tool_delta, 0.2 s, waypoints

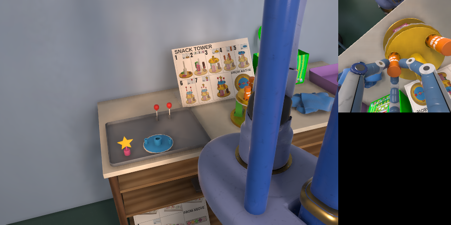R 390 533 1045, 0 100 0, -64 0 77, 22, tips 0 -20 146, 16 9 146, -17 10 146. Base. Camera 711, -4 52 85, 100 7 0

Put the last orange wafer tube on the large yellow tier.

R500500502500500500485t500507497i492494496m508495496 B500500500
